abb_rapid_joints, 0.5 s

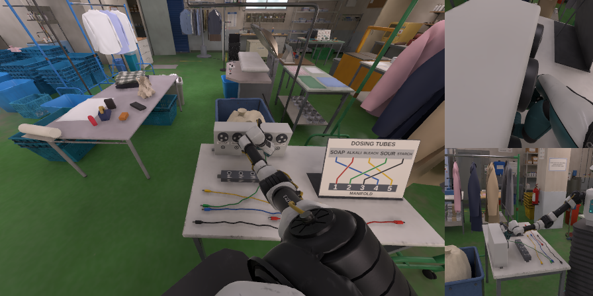R joints 31 34 52 -7 -83 126, 451 -652 885, 37 -18 -91, -68 -72 -14, 14, tips 17 26 106, 17 68 108, 6 44 74, -10 41 64, -21 39 60. Torso joints 408. Base. Head -36 42. Camera 63 -54 1517, 60 -43 -68, -59 -81 0
MoveAbsJ [31.0,33.6,51.6,-7.3,-82.7,125.7], vmax, fine, tool0;
g_MoveTo 14.4;
Set_thumb [17.1,26.4,106.3];
Set_index [17.2,67.7,107.5];
Set_middle [6.3,43.8,74.3];
Set_ring [-10.0,41.2,63.8];
Set_little [-21.2,38.9,59.5];
Set_torso [408.4];
Set_base [0.0,0.0,0.0];
Set_head [-35.9,42.0];

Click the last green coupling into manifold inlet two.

MoveAbsJ [23.0,40.2,73.9,0.8,-98.5,126.1], vmax, fine, tool0;
Set_thumb [16.6,26.0,106.8];
Set_index [16.6,67.5,107.3];
Set_middle [6.3,43.4,74.8];
Set_ring [-9.9,40.1,65.8];
Set_little [-20.8,39.2,59.6];
Set_base [0.2,-0.1,0.0];
